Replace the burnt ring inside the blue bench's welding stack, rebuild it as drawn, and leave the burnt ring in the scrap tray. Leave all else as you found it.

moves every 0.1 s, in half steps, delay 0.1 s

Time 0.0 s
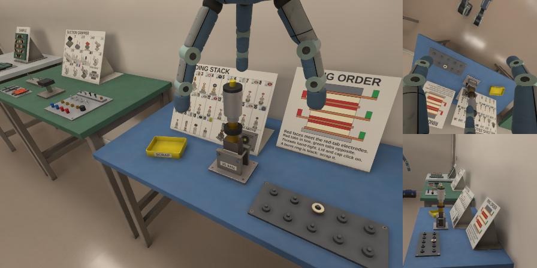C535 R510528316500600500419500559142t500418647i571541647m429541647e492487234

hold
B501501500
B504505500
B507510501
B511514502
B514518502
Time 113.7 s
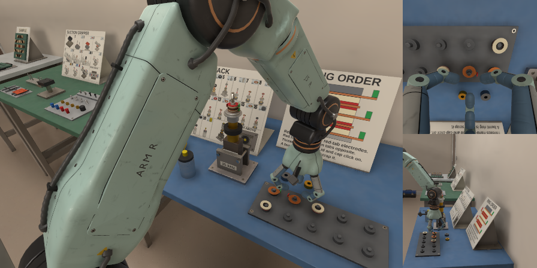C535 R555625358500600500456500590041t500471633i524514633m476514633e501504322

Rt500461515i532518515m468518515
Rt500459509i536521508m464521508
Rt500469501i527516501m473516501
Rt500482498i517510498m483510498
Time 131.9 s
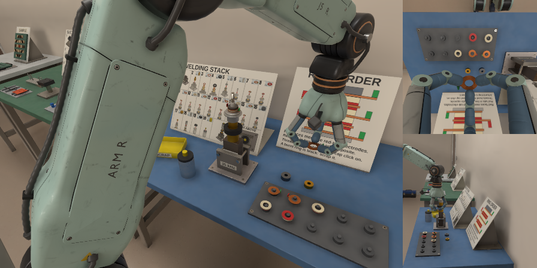C535 R562594357499600500456500590024t500478632i517509632m484509632e494497314

R548588456
R550588457
R550586457
R548586458
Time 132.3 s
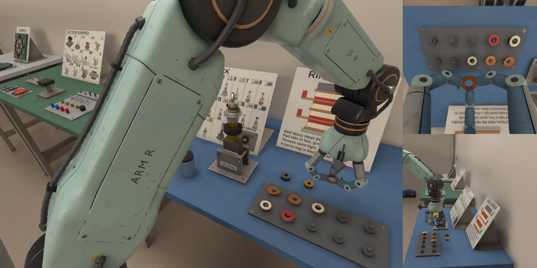C535 R572611348499600500456500590024t500478632i517509632m484509632e503503316

R538586466
R527584473
R515568487
R506548496
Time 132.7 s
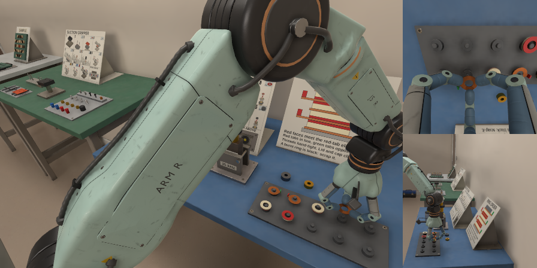C535 R580629341499600500456500590024t500478632i517509632m484509632e515512316

R500532500
R498520500
R498510500
hold
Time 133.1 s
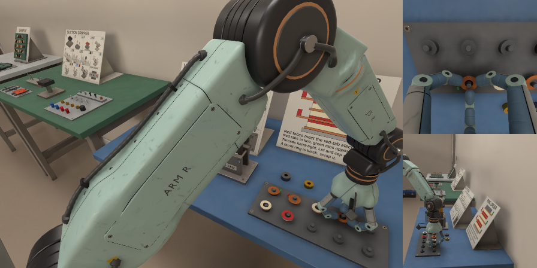C535 R580636341500600500456500590024t500478632i517509632m484509632e518516318

R500500500
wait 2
Ri499500499m501500499
R500498500t500501500i499500500m501500500
R500490500t500498500i502501500m498501500
R500480500t500495500i504502500m496502500
R500466500t500492501i507504500m491505500
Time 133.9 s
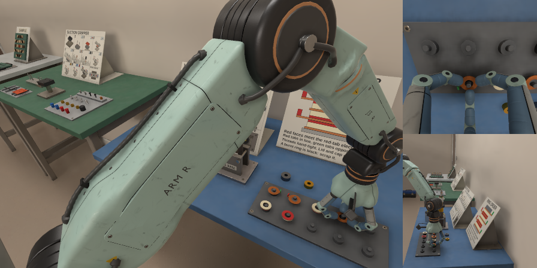C535 R580635341500600500456500590024t500478632i517510632m484509632e518516318

R500454500t500496500
R500460500m495503500
R500474500
R500488500
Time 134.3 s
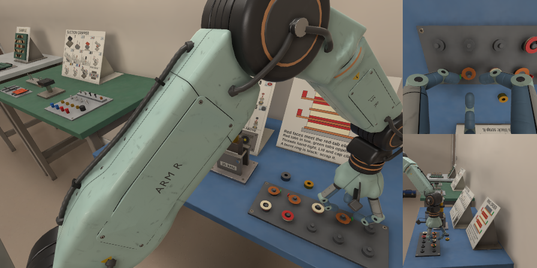C535 R580627341500600500456500590039t500472632i524513632m476514632e514512316

hold
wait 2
Rt500498503i502502503m498501503
Rt500487510i512507510m489507510
Rt500469516i529517516m472517516
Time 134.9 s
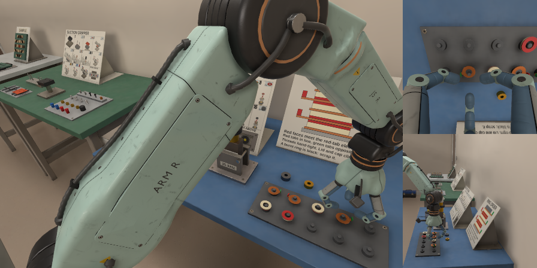C535 R580625341500600500456500590041t500471633i525514633m475514633e514511316

Rt500457512i538522512m462522512
Rt500464505i534520504m466519504
Rt500476498i521512498m479512498
Rt500488498
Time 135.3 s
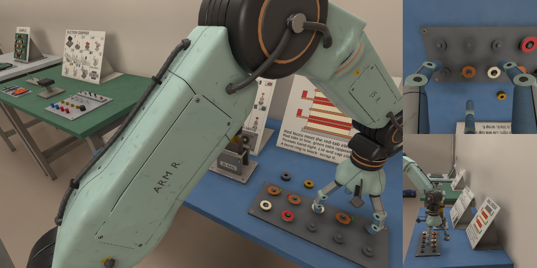C535 R580625341500600500456500590126t500430649i562535649m439536649e514511316

hold
hold
R498488502t500507500i494497500m506496500
R494472506t500513500i489494500m511494500
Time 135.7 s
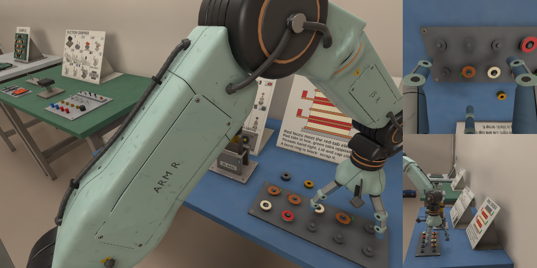C535 R580625341500600500456500590142t500418647i571540646m430541647e514511316

R481452517i490494500m510494500
R468436528t500509499i490495499m509495499
R458422538t500506500i490494500m510494500
R454416542t500505500i490494500m510494500
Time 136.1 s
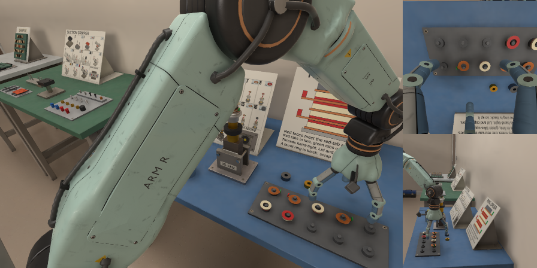C535 R576615345500600500456501590120t500431647i559534647m441534647e508506315

R454416542t500506500i489494500m511494500
R454416542t500507500i490494500m510494500
R452414544t500508500i490494500m510494500
R452412544t500508500i490494500m510494500
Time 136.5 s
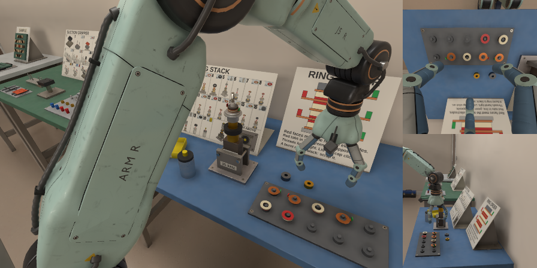C535 R564594355501600500456501590093t500440647i545526647m455526647e493496314

R452414542t500509500i490494500m510494500
R452416544t500509500i490494500m510494500
R447424547t500509500i490494500m511494500
R443428553t500511500i490494500m510494500
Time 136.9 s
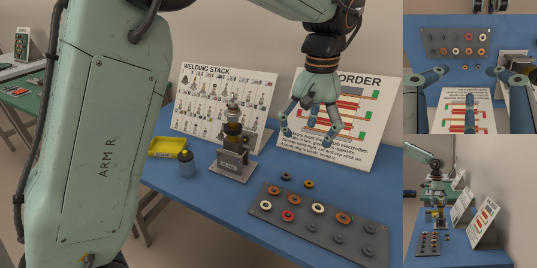C535 R553575365501600500456501590068t500451647i533519647m467519647e485492312

R437436557t500512500i496498500m505498500
R433450561t500512500i496498500m504498500
R426462566t500512500
R424472568t500503499i494496499m506496499
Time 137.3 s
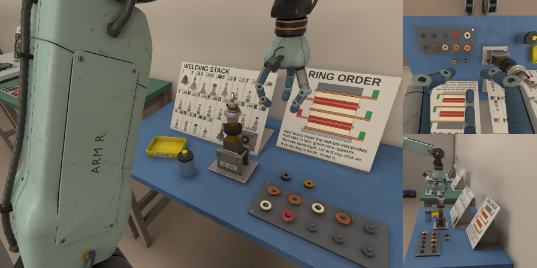C535 R538562377501600499456501590047t500465647i526515647m474515647e480491314

R422478570t500505500i499499500m501499500
R424486568t500504499i497498499m503498499
R435500559t500505499i497499499m503498499
R449516547t500501500i501501500m498501500
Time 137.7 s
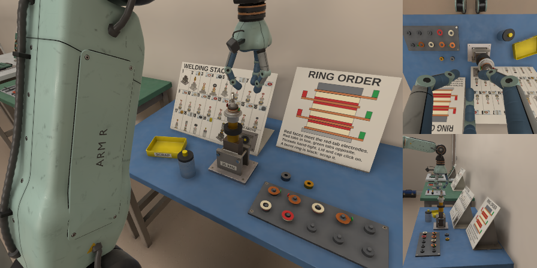C535 R523558391501600499456501590039t500471647i523513646m477513646e477492317

R468542530
R485564513m497502501
R496570504
R500562500
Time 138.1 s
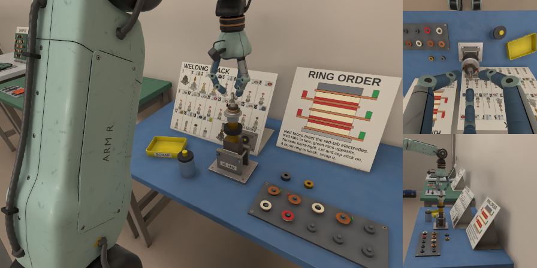C535 R516567398500600499456501590039t500472647i524514646m476514646e477493321

R500544500
R500528500
R500512498
hold
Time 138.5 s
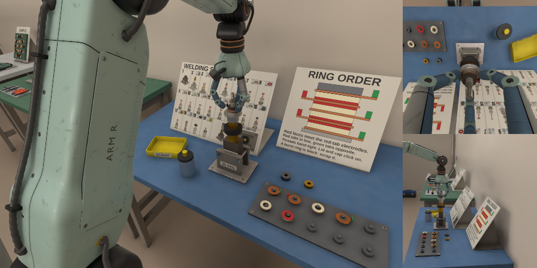C535 R515577398500600499456500590040t500472647i524514646m476514647e478494322

R500500500
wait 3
Rt500505500i497498501m505497500
hold
R502498500t500505500i496498500
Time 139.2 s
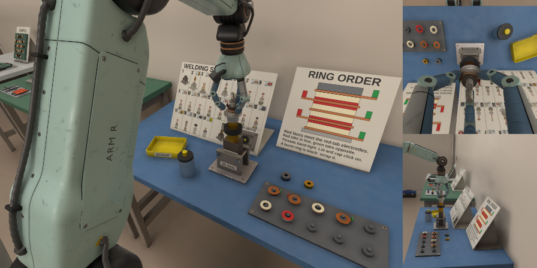C535 R515577398500600500456500590036t500474647i523513647m478513647e478494322

Rt500505500i495497500m505497500
R500500500t500502499i496498498m504498498
Rt500504498i494496497m506496497
Rt500504498
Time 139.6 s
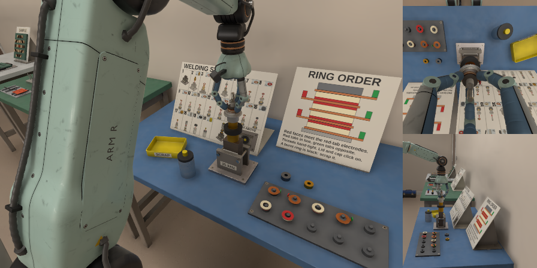C535 R516577398500600500456500590028t500478647i519511647m481511647e478494322

Ri496498498m504498498
hold
R500498500
R500492500
